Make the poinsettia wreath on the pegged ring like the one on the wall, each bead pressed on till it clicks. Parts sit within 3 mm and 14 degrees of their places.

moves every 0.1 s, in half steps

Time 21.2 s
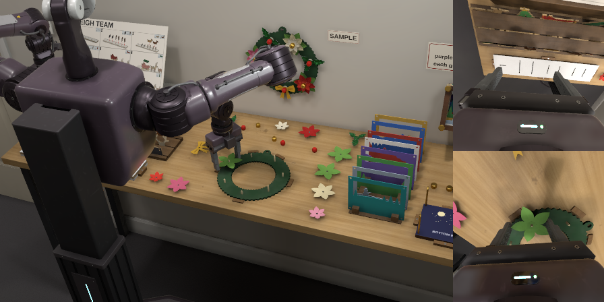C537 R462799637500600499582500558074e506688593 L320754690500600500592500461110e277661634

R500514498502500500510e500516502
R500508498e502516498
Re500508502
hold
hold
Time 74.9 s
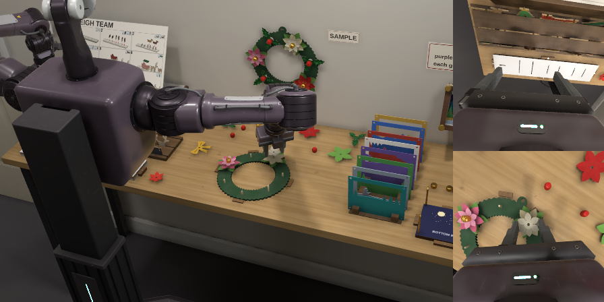C537 R500793639493594534598500520042e515693550 L321754690500600500592500461110e277661635

R498498498
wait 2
R500500498
R500504498
R500506498
R500508498
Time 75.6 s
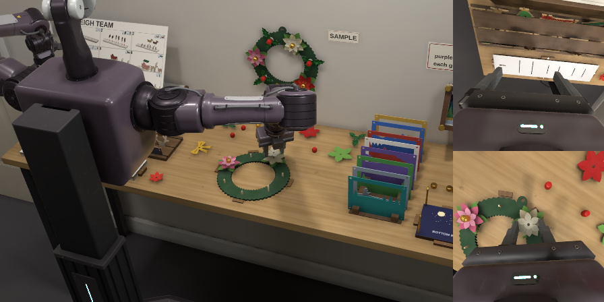C537 R500794639493594534598501520042e515694550 L320754690500600500592500461110e277661634

R498514498
R498518498500500500511
R500512498
R500504498
hold
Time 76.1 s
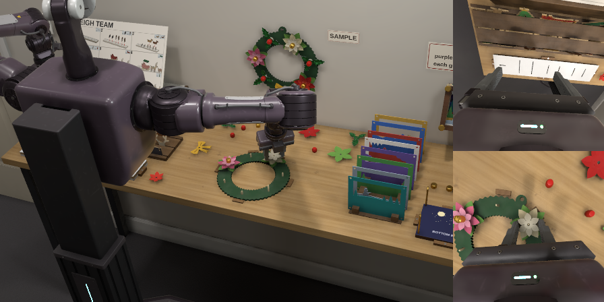C537 R500797639492594534598501520044e515694551 L321754690500600500592500461110e277661634

hold
hold
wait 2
R501486494
R501474492500500500476
R498474504
